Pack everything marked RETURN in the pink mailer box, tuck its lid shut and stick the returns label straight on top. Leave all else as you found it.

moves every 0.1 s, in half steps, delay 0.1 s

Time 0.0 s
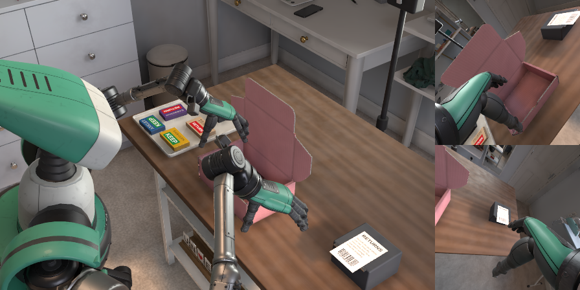C537 R523701452500600501598499519096t515488623i521606624m504606625r487607622l472604602e491680366 L498711539500600501402500481096t515512623i521394624m504394625r488393622l472396602e414705577

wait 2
R496502504506502505500
R491506511513504511500e498502496
R486512519519506518500e497502492
R480514524526510524500e495504492
R473512530535514533500e493506489
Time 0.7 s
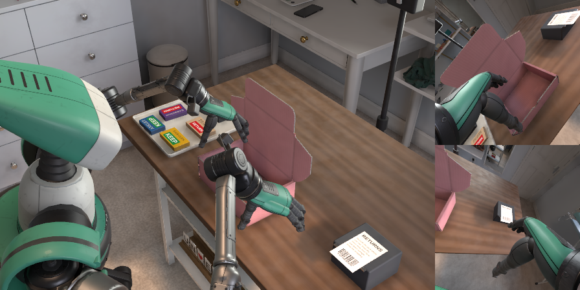C537 R521702455491599512598507516096t515488623i521606624m504606625r487607622l472604602e490681365 L498711539500600501402500481096t515512623i521394624m504394625r488393622l472396602e414705577

R469508535543520542500e491508483
R464502541548526550500e491510485
R464490545551532559500e489508483
R464476545556538569500e486506479
R472460544559544581500e484508477
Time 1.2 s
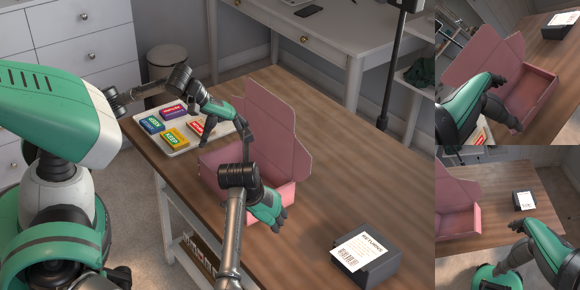C537 R510701468458571556588547505096t515488623i521606624m504606625r487607622l472604602e488683360 L498711539500600501402500481096t515512623i521394624m504394625r488393622l472396602e414705577

R485444539558550591500e484510477
R503430530557556601500e482510474
R524422520559560611500e480512472
R550416504558562619500e478512472
R575420486557562625500e476510472
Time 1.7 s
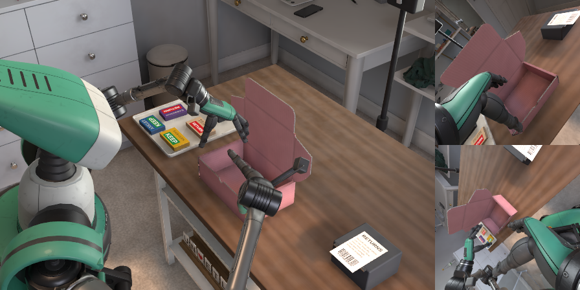C537 R511681478472487595519596518096t515488623i521606624m504606625r487607622l472604602e483686354 L498711539500600501402500481096t515512623i521394624m504394625r488393622l472396602e414705577

R597428466559560632500e476508474
R613446448559558636500e476510474
R624468430560556636500e476510476
R626490415563552632500e476508476 L500498500
R623512402565550628500
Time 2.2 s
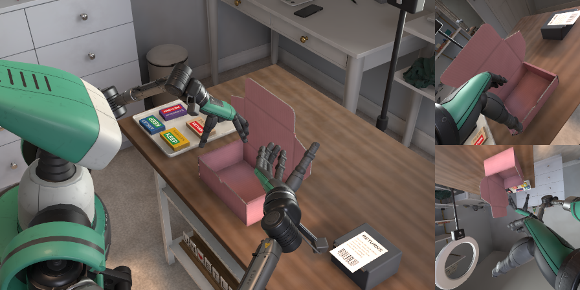C537 R544665464564462567445539574096t515488623i521606624m504606625r487607622l472604602e477687347 L498711539500600501402500481096t515512623i521394624m504394625r488393622l472396602e414705577

R611534395566548624500
R598548394566546616500
R581560397565544606500
R563568401564544596500
R546570408559542585500
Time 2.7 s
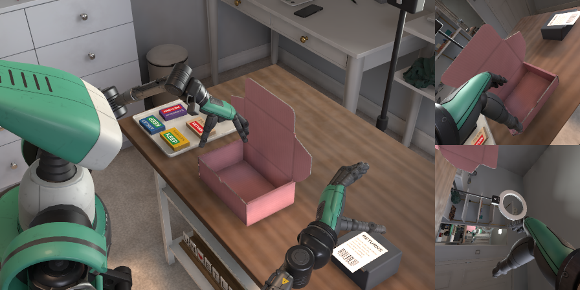C537 R572679435592529527494443582096t515488623i521606624m504606625r487607622l472604602e471688342 L498710539500600501402500481096t515512623i521394624m504394625r488393622l472396602e414705577

R533568419554538575500
R522562430547536564500
R513554443540532554500
R506544454531526541500e487494491
R501534466521520530500
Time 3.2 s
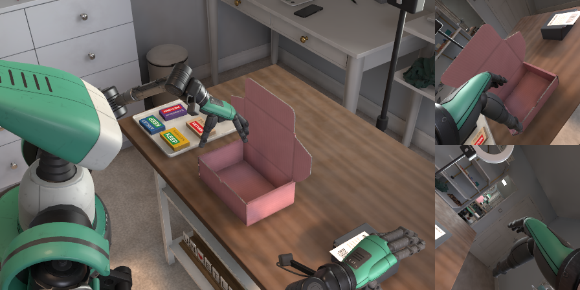C537 R578698415568570524558430541096t515488623i521606624m504606625r487607622l472604602e467689339 L498711539500600501402500481096t515512623i521394624m504394625r488393622l472396602e414705577

R500520478514512519500
R499512490507506511500
hold
hold
R500498500500500500500
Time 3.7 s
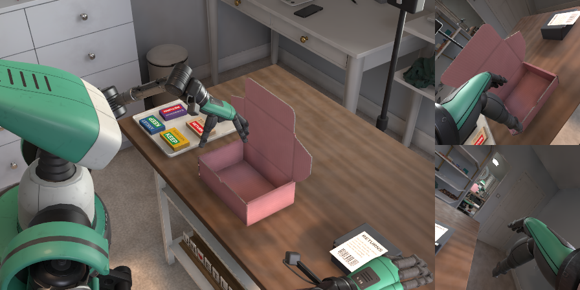C537 R578702411560576526569434530096t515488623i521606624m504606625r487607622l472604602e466688339 L498711539500600501402500481096t515512623i521394624m504394625r488393622l472396602e414705577

hold
B499502503
B497509513
B493520528
B488531542
B485538553
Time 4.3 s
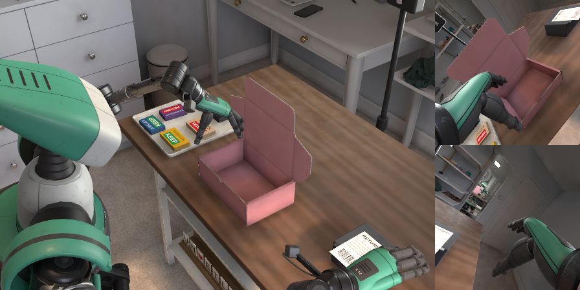C537 R577703426558576530568435533096t515488623i521606624m504606625r487607622l472604602e470688351 L490710549499600502403500475096t515512623i521394624m504394625r488393622l472396602e400705585

B483542558
B484541557
B486536551
B489527540
B493517525
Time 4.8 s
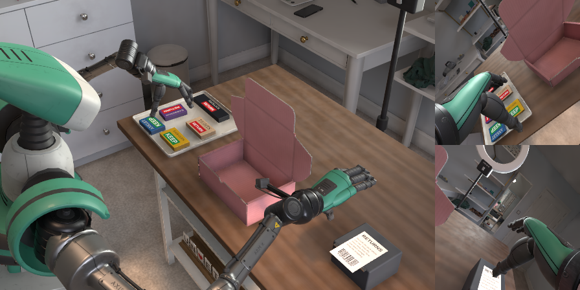C537 R564702482552576540559435547096t515488623i521606624m504606625r487607622l472604602e476688384 L454711585500600500410500456096t515512623i521394624m504394625r488393622l472396602e361705600

hold
hold
hold
hold
hold
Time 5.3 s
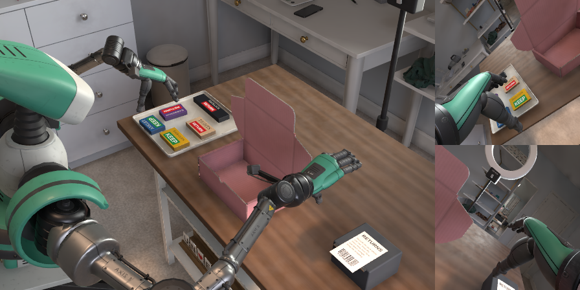C537 R563702488550576542558435548096t515488623i521606624m504606625r487607622l472604602e476688387 L450711588499600501411500454096t515512623i521394624m504394625r488393622l472396602e358705600

hold
hold
hold
hold
hold
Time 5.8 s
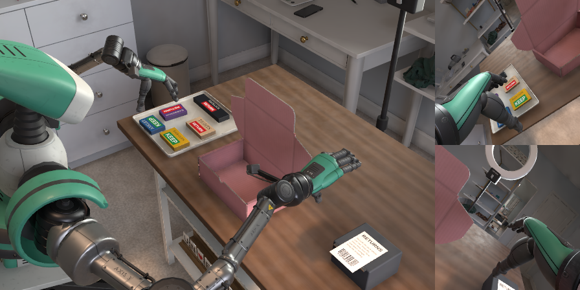C537 R562702489550576542558435548096t515488623i521606624m504606625r487607622l472604602e476688387 L449711588499600501411500453096t515512623i521394624m504394625r488393622l472396602e358705601

hold
Lr500504501
Li501500500m501500500r500524499l501512505
Li502500500m502500500r501558481l504543504
Li502500500r502559455l507563480
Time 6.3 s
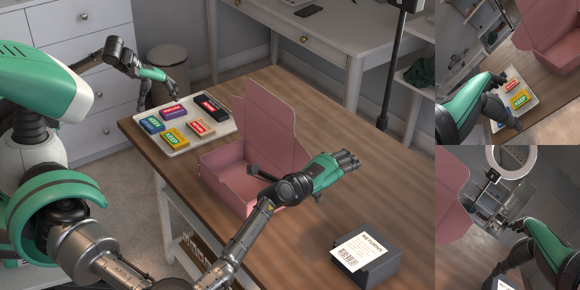C537 R562702489550576542558435548096t515488623i521606624m504606625r487607622l472604602e476688387 L449711588499600501411500453096t515512623i522394624m505394625r487410622l473403606e358705601

Lr503538450l505550456
Lr501510465l503521459
Lr501501486l500502477
Ll501500494
L507506507t500497501i501507501m500504500r500500498l501499495
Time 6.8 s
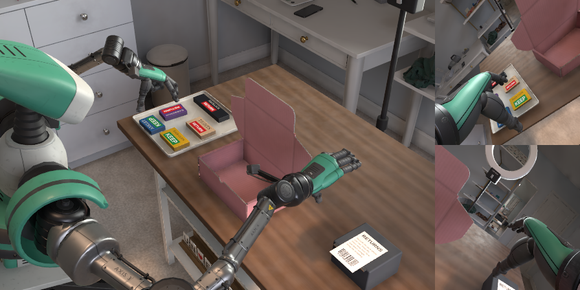C537 R562702489550576542558435548096t515488623i521606624m504606625r487607622l472604602e476688387 L449711588499600501411500453096t515512623i523394624m506394625r490460568l478462563e358705601

L528524527500498500500t500491501i501513501m500509500
L547540542500496500500t500489501i500512501m500512500l500499498
L556548551500494500500t500489500i500505500m500511500
L558548551t500495500i500502500m500505500
L556548551500496498500
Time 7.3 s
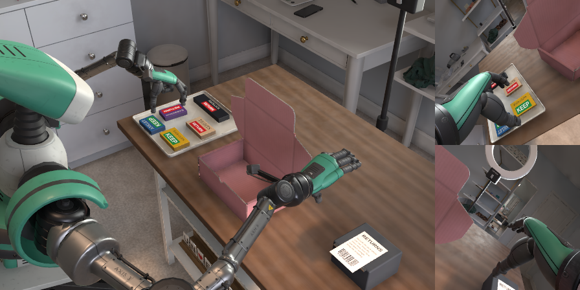C537 R562702489550576542558435548096t515488623i521606624m504606625r487607622l472604602e476688387 L459719598499600500413499451077t515500624i524407626m506407625r490460566l479461560e365710599

L554548551500494498500t500499500m500501500
L554548551500494498500
L556548551
L558548551502496498500
L550542545502494498500
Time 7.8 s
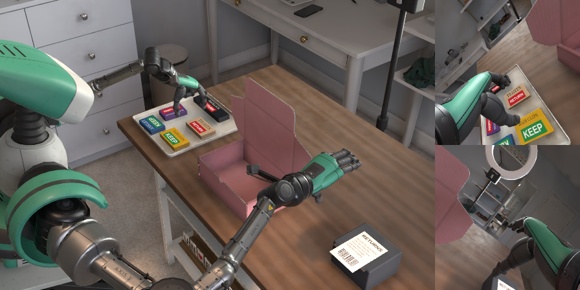C537 R562702489550576542558435548096t515488623i521606624m504606625r487607622l472604602e476688387 L474732612499600499415499448075t515498624i524408626m506408625r490460566l479461560e376715597

L528524525
hold
hold
hold
hold
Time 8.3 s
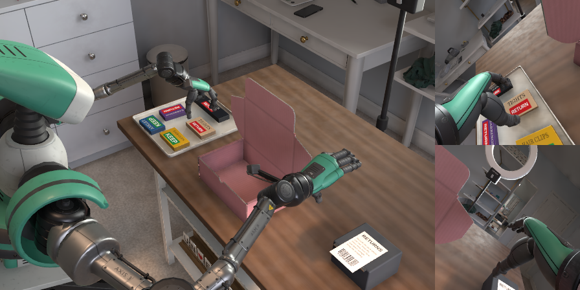C537 R562702489550576542558434548096t515488623i521606624m504606625r487607622l472604602e476688387 L479737616500600500416500446075t515498624i524408626m506408625r490460566l479461560e379716596

L496528504
L491554507
L491560507
L494552503
L498542502500498500500
